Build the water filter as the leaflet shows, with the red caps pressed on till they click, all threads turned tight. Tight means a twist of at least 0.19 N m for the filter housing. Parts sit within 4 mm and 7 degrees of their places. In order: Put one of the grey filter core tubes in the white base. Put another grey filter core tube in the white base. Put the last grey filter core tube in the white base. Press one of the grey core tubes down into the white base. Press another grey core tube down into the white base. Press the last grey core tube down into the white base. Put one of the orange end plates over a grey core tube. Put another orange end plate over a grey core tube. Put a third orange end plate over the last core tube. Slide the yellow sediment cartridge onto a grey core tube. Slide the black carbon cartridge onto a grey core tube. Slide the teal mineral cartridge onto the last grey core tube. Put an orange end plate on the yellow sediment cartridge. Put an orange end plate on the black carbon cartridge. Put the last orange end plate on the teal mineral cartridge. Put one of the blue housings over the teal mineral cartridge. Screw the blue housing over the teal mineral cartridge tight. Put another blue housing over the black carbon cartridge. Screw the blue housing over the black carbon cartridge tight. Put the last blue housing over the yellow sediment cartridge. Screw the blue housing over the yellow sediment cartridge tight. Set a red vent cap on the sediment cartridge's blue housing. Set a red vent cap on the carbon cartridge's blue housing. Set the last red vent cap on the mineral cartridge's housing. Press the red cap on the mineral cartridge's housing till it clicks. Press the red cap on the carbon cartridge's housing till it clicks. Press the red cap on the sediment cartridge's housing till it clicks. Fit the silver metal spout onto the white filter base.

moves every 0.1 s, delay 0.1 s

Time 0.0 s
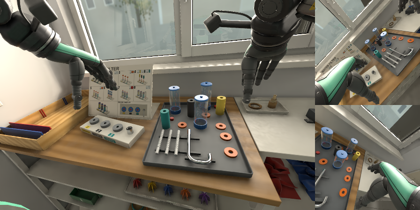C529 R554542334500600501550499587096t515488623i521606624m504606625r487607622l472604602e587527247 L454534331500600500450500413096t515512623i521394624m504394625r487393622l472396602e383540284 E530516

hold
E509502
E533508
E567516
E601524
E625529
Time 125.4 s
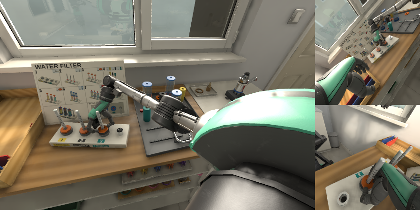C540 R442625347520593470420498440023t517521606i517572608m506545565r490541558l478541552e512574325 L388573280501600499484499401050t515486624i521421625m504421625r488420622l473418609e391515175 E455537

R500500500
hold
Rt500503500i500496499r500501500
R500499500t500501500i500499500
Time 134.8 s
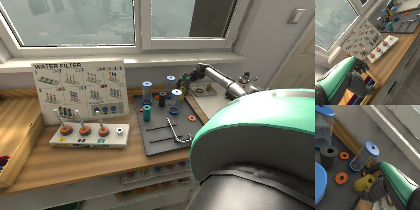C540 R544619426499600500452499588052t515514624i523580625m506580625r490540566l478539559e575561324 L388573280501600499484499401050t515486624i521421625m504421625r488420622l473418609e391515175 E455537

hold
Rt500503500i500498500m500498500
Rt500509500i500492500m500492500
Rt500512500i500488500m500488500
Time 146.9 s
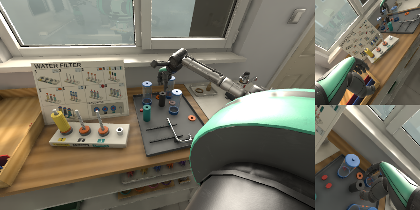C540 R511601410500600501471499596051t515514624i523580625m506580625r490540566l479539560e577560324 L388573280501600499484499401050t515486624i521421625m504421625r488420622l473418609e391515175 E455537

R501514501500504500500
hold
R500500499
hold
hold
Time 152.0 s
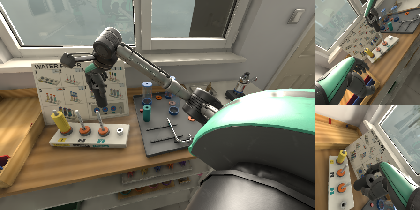C540 R443575354500600501423500564031t515524624i524570625m506571625r490543556l478541551e535570332 L388573280500600499484499401050t515486624i521421625m504421625r488420622l473418609e391515175 E455537

R450497485500482500500
R462504488500485501500
R478511493500491501500
R492513498500496501500
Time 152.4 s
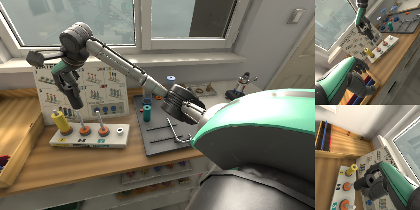C540 R423574348500600501409500542031t515524624i524570625m506571625r490543556l478541551e518567331 L388573280501600499484499401050t515486624i521421625m504421625r488420622l473418609e391515175 E455537

hold
R501502500
hold
hold
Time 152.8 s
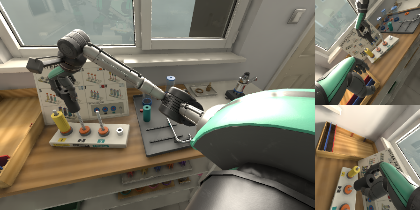C540 R420577348500600501408499539031t515524624i524570625m506571625r490543556l478541551e517569330 L388573280501600499484499401050t515486624i521421625m504421625r488420622l473418609e391515175 E455537

R501504501
R503509503501500500500
R503513502
R501514500e507504500
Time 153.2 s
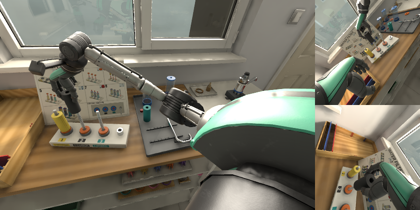C540 R421579348500600501408499539031t515524624i524570625m506571625r490543556l478541551e518570330 L388573280501600499484499401050t515486624i521421625m504421625r488420622l473418609e391515175 E455537

R500518498
R500523498
R500528499
R500531501
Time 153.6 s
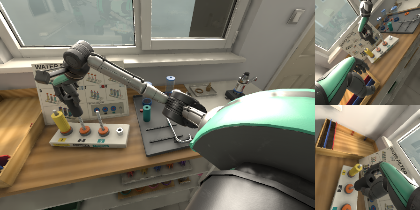C540 R420584348499600502408498539031t515524624i524570625m506571625r490543556l478541551e520572330 L388573281501600499484499401050t515486624i521421625m504421625r488420622l473418609e390515175 E455537

R500533501
R501533500
R501534500
R501533500
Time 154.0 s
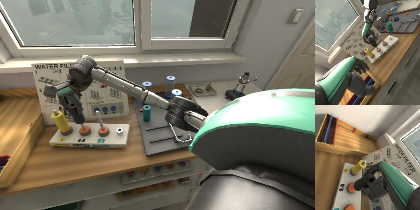C540 R420595348499600502408498539031t515524624i524570625m506571625r490543556l478541551e523576328 L388573280501600499484499401050t515486624i521421625m504421625r488420622l473418609e390515175 E455537

R501531501
R501528501
R500523500
R500518500
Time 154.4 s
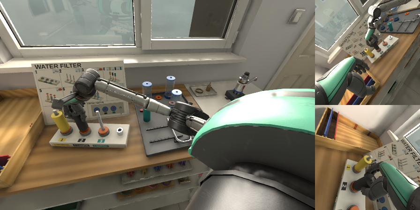C540 R420605348499600502408498539031t515524624i524570625m506571625r490543556l478541551e525579326 L388573280501600499484499401050t515486624i521421625m504421625r488420622l473418609e390515175 E455537

R501512500
hold
hold
hold
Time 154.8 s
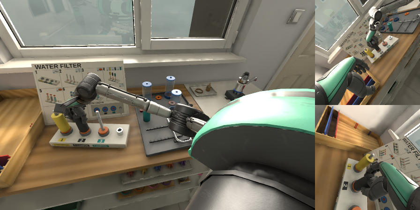C540 R420607348498600502408498539031t515524624i524570625m506571625r490543556l478541551e525580326 L387573281500600499484499401050t515486624i521421625m504421625r488420622l473418609e390515176 E455537

R500507500500500499500t501518495i499491498m500491497
R500504500500500500500t500501500i500500501m500499500
R500501500t500499500i500501500m500501500
R500499500t500499500i500502500m500502500
R500498500t500499500i500502500m500502500
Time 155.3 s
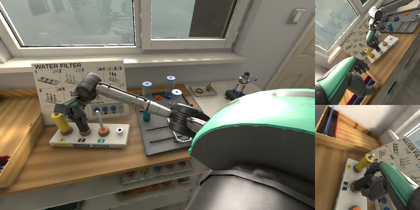C540 R420607348498600502408497539035t515522624i524571626m506572625r490543556l478541551e525580325 L388573280501600499484499401050t515486624i521421625m504421625r488420622l473418609e391515175 E455537

R500497500t500498500i500503500m500502500
Rt500494500i500506500m500505500r500499502l500500502
R500496500i500504500m500504500r500497504l500499503
R500489500t500497500m500502500r500498506l501498506
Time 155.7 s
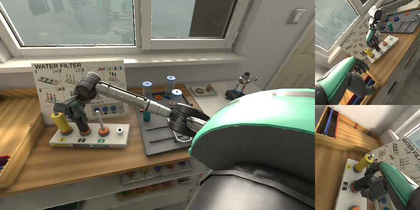C540 R420607348498600502408498539041t515519624i524575625m506575625r490543557l478541551e525580325 L388573280501600499484499401050t515486624i521421625m504421625r488420622l473418609e391515175 E455537

R500479500r500499503l500499504
R500468500r500500502
R501463501t500498500i499503500m500502500r500500502l500500502
R505467506500497500500
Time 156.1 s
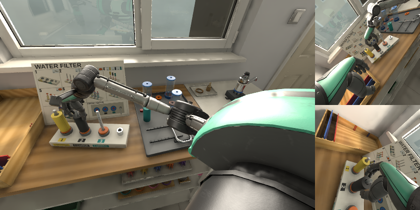C540 R420599348498600502408498539046t515516624i524577625m506577625r490540562l478540556e524577326 L388573280501600499484499401050t515486624i521421625m504421625r488420622l473418609e391515175 E455537

R511477512500493500500m500502500r500500502
R521489524500488500500r500500502l500500502
R530497534500484500500r500500502
R536504540499482500500l501500501
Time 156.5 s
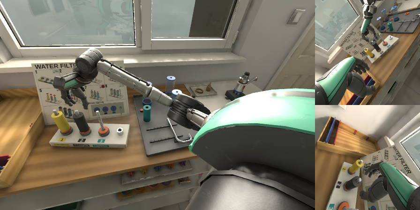C540 R425589353498600502405497530050t515514624i523580625m506579625r490540564l478540558e526573330 L388573280501600499484499401050t515486624i521421625m504421625r488420622l473418609e391515175 E455537

R538506539499481500500
R540508536500481499500
R542509532500481499500
R546509527500481499500
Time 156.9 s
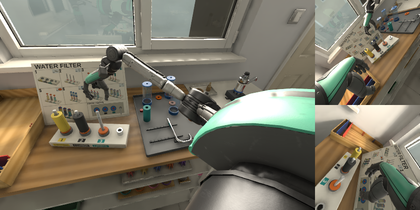C540 R440591368498600501400498504051t515514624i523580625m506580625r490540566l479540559e535570332 L388573280501600499484499401050t515486624i521421625m504421625r488420622l473418609e391515175 E455537

R549509522500481500500
R552509515500481500500
R553510508500481499500
R553509503500481499500
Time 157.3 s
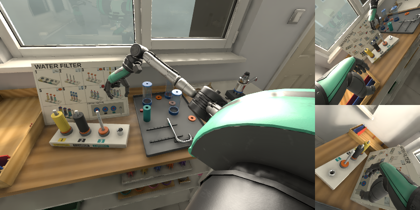C540 R460595378498600501403498478051t515514624i523580625m506580625r490540566l479540559e544569332 L388573280501600499484499401050t515486624i521421625m504421625r488420622l473418609e391515175 E455537

R552510500500481499500e528494497
R550513498500481499500e527494496
R546517498500483499500
R532519499499487499500
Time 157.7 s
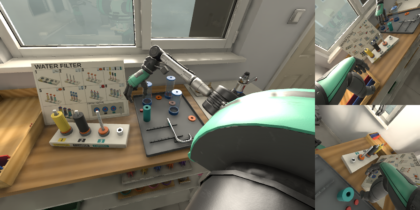C540 R481599378499600501412499453051t515514624i523580625m506580625r490540566l479540559e555567331 L388573280501600499484499401050t515486624i521421625m504421625r488420622l473418609e391515175 E455537

R517518500499492499500
R505512499
R501505499
R500500500500499500500
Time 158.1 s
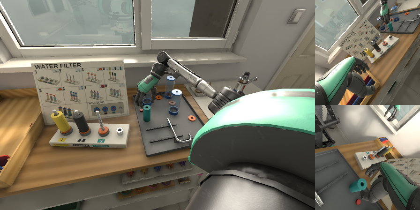C540 R490606378499600500419499442051t515514624i523580625m506580625r490540566l479540559e558567330 L388573280501600499484499401050t515486624i521421625m504421625r488420622l473418609e391515175 E455537

R500499500
hold
R500502500
R500509500
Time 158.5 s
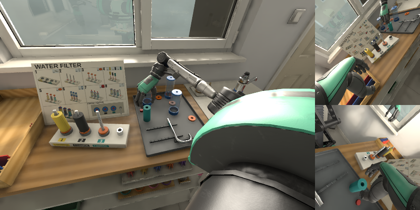C540 R490606378499600500419499441051t515514624i523580625m506580625r490540566l479540559e558567330 L388573280501600499484499401050t515486624i521421625m504421625r488420622l473418609e391515175 E455537

R499518500501501499500
R499525500
R500527499
R501522500
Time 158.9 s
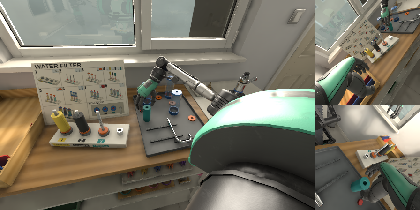C540 R490613378500600501419501442051t515514624i523580625m506580625r490540566l479540559e557569329 L388573280501600499484499401050t515486624i521421625m504421625r488420622l473418609e391515175 E455537

R501514500
R500506500
hold
hold
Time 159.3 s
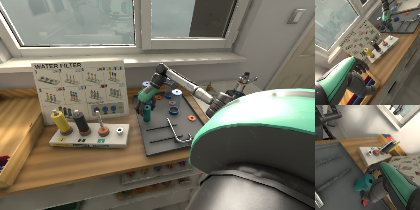C540 R490619378500600501419500441051t515514624i523580625m506580625r490540566l479540559e557571328 L388573280501600499484499401050t515486624i521421625m504421625r488420622l473418609e391515175 E455537

Rt500506500i500495500m500495500
Rt500511500i500489500m500489500
Rt500512500i500488500m500488500
Rt500504500i500495500m500496500
Rt501508498i500498499m500498498r500500499l500500499
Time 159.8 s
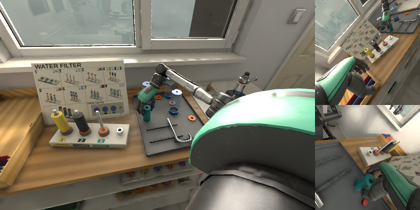C540 R490619378500600501419501442035t515522625i523571626m506571626r490540566l479540559e557571328 L388573280501600499484499401050t515486624i521421625m504421625r488420622l473418609e391515175 E455537

Rt502523493i499492497m500492496r500500497l500500497
Rt504535487i498485495m499486494
Rt503532488i498483495m499485494r500500497
Rt503533488i498480495m499482494r500500497l501500498
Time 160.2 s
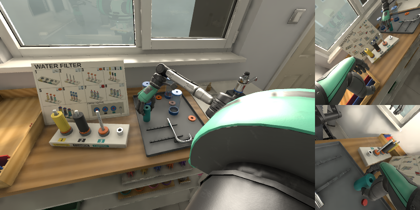C540 R490619378500600501419501442032t515525624i524572625m506571625r490540563l479540557e557571328 L388573280501600499484499401050t515486624i521421625m504421625r488420622l473418609e391515175 E455537

Rm500482494l501501498
Rr500500497l500501498
Rl500500498
Rt503534487r500501497l500500498
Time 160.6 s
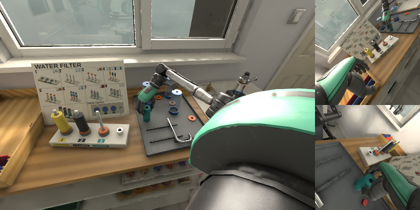C540 R490619378500600501419501442031t515524624i524571625m506570625r490540560l479540554e557571328 L388573280501600499484499401050t515486624i521421625m504421625r488420622l473418609e391515175 E455537

R500495500
R500488499l500501498
R499478499500499500500r499501498
R497469497
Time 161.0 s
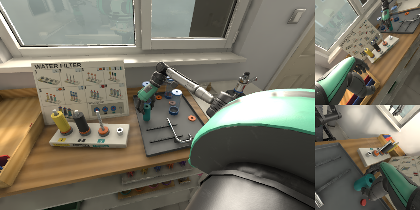C540 R490616378500600501419501441031t515525624i524571625m506570625r490541557l479541552e557571329 L388573280501600499484499401050t515486624i521421625m504421625r488420622l473418609e391515175 E455537

R490462492500498500500
R480458487500497501500r500502499l500501499
R470459481499496501500
R463464477499496500500
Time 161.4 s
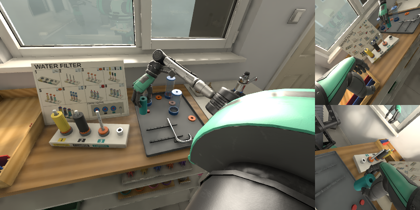C540 R484601374499600501421500439031t515525624i524570625m506570625r490543556l478542551e556568330 L388573280501600499484499401050t515486624i521421625m504421625r488420622l473418609e390515175 E455537

R460469475500497500500
R459471475500497500500e475496506
R459471474500497500500
R459471474500497500500
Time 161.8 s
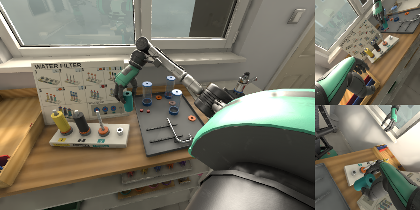C540 R468588364499600501424500435031t515525624i524570625m506570625r490543555l478542551e547567333 L388573280501600499484499401050t515486624i521421625m504421625r488420622l473418609e391515175 E455537

R459472474500497501500
R458472474500497501500
R460476476499497500500
R465484479500497500500
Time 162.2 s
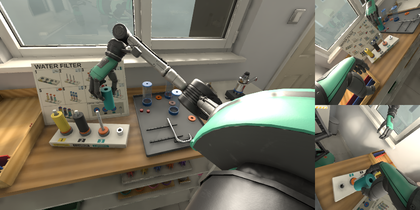C540 R451577353499600501427500432031t515525624i524570625m506570625r490543555l478542551e533564334 L388573280500600499484499401050t515486624i521421625m504421625r488420622l473418609e391515175 E455537

R475496484
R487507490500499501500
R496511496
R501507500
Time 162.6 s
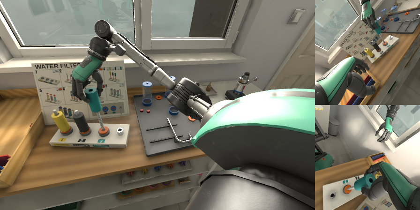C540 R442576348499600501429500430031t515525624i524570625m506570625r490543555l478542551e524563334 L388573280501600499484499401050t515486624i521421625m504421625r488420622l473418609e391515175 E455537

hold
hold
hold
R499504500
R498509501500500499500
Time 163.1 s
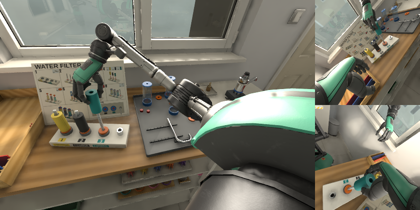C540 R442577348499600501429500430031t515525624i524570625m506570625r490543555l478542551e525564333 L388573280501600499484499401050t515486624i521421625m504421625r488420622l473418609e391515175 E455537

R499513501
R500515500
R502518499
R502524499
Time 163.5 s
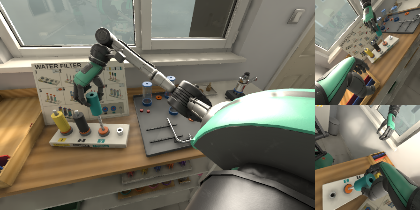C540 R441581348499600501429500430031t515525624i524570625m506570625r490543555l478542551e525565333 L388573280501600499484499401050t515486624i521421625m504421625r488420622l473418609e391515175 E455537

R501530501
R500534502
R501535501
R501535500
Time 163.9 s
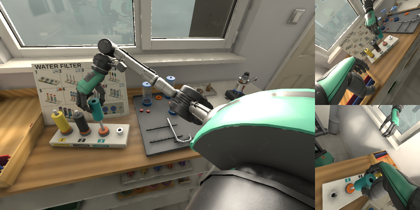C540 R441589348499600501429500430031t515525624i524570625m506570625r490543555l478542551e526569332 L388573280501600499484499401050t515486624i521421625m504421625r488420622l473418609e390515175 E455537

R501535500
R501534501
R501532501
R500529501i497481494
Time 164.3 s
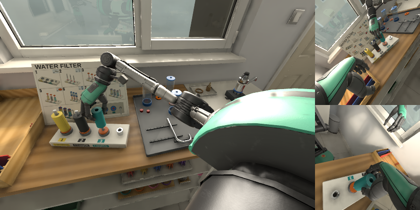C540 R441600348499600501429500430031t515525624i524570625m506570625r490543555l478542551e528573330 L388573281500600499484499401050t515486624i521421625m504421625r488420622l473418609e390515175 E455537

R500525500
R501520500
R501514500
hold
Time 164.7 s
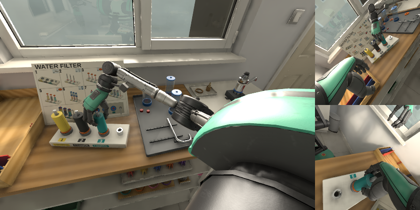C540 R441608348499600501429500430031t515524624i524570625m506570625r490543555l478542551e528575329 L388573280500600499484499401050t515486624i521421625m504421625r488420622l473418609e390515175 E455537

hold
R500506500t502518495i498490498m501492498
R500503500t500501500i500500501m500499500
R500501499500500500500t500499500i500501500m500501500e503498502
R500499499t500499500i500502500m499502500
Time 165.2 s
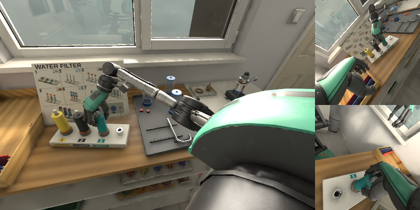C540 R441608348499600501429500430033t515523624i524571625m506570625r490543555l478542551e528575329 L388573280501600499484499401050t515486624i521421625m504421625r488420622l473418609e390515175 E455537

R500498499t500499500i500502500m500502500
R500498499t500499500i500503500m500503500
R500498500t500494500i500505500m500505500r500498504l500498503
R500496500i500504500m501504500l500499503
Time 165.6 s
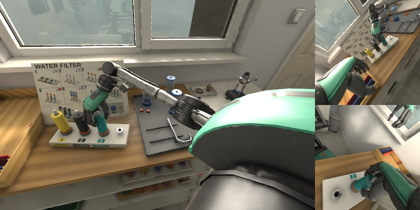C540 R442607348499600501429500430038t514520624i524573625m505573625r490543555l478542551e529574329 L388573280501600499484499401050t515486624i521421625m504421625r488420622l473418609e391515175 E455537

R500487500t501497500r500498507l501498506
R500477500t501498500i500502500m501502500r500500504l501499503
R500466501t500498500i500503500m500504500r500500504l500500502
R501460502r500500502l500500502
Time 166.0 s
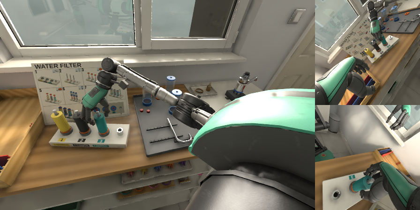C540 R442602348499600501429500430047t515515624i524577625m506577625r490541562l479540556e529573330 L388573280501600499484499401050t515486624i521421625m504421625r488420622l473418609e391515175 E455537

R509460508r500500502
R519465515r500500502
R531471525l500500501
R538476531r500499501l500500501
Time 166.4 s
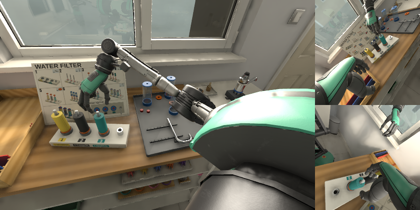C540 R445587351499600501429500430051t515514624i524580625m506580625r490541565l478540558e529567333 L388573280501600499484499401050t515486624i521421625m504421625r488420622l473418609e391515175 E455537

R543488535r500499501
R544499536
R544510537
R543516536l501499501
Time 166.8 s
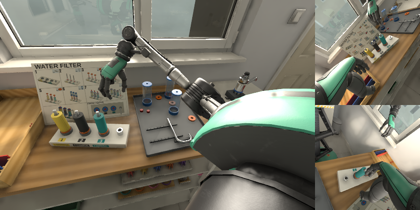C540 R462581364499600501429500430052t515514624i524580625m506580625r490540566l478540559e537563335 L388573280501600499484499401050t515486624i521421625m504421625r488420622l473418609e391515175 E455537

R542520535501502499500
R542519535503505499500
R542518535505510498500e525494499
R543517534507515497500
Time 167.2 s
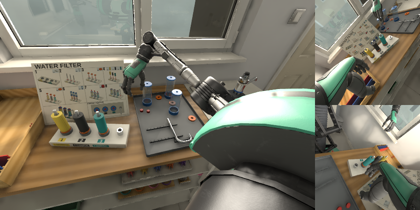C540 R479588379499600502427501432052t515514624i524580625m506580625r490540566l479539560e544562335 L388573280501600499484499401050t515486624i521421625m504421625r488420622l473418609e391515175 E455537

R543516533508517496500
R543515534509517496500
R543515534509517496500
R543516533508516497500
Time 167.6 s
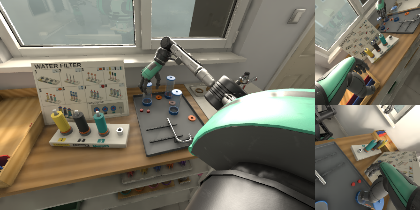C540 R497595394505599512414511451052t515514624i524580625m506580625r490540566l479539560e555560334 L388573280501600499484499401050t515486624i521421625m504421625r488420622l473418609e391515175 E455537

R543519530508516497500
R543523527509517497500
R543529524509517496500
R542532521509516496500
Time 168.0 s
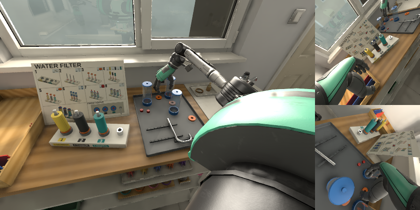C540 R515603407513597521405519474052t515514624i524580625m506580625r490540566l479539560e564559331 L388573280501600499484499401050t515486624i521421625m504421625r488420622l473418609e391515175 E455537

R539535518508516497500
R535535515508515497500
R526531510506512498500
R517523506504508498500
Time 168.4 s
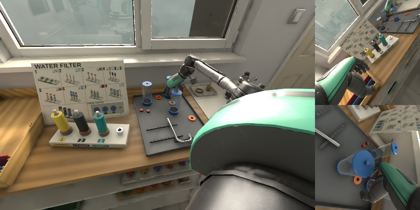C540 R532617415524593527403525499052t515514624i524580625m506580625r490540566l479539560e571560327 L388573280501600499484499401050t515486624i521421625m504421625r488420622l473418609e391515175 E455537

R508513503
hold
R499500500501500500500
hold
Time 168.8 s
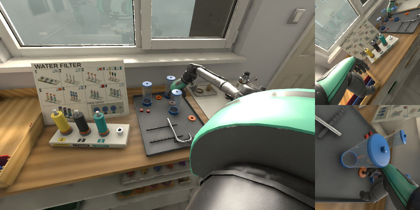C540 R537624416527592528404526507052t515514624i524580625m506580625r490540566l479539560e572561326 L388573280501600499484499401050t515486624i521421625m504421625r488420622l473418609e391515175 E455537

hold
hold
hold
R500505500
R499511500500499499500
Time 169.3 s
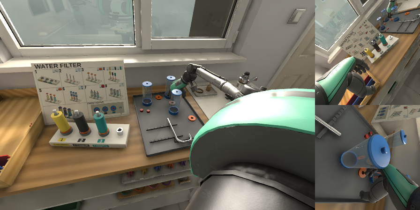C540 R536624416527592529404526507052t515514624i524580625m506580625r490540566l479539560e572561326 L388573280501600499484499401050t515486624i521421625m504421625r488420622l473418609e391515175 E455537

R499512500
R500508500500500500500
R506504499
R511502498
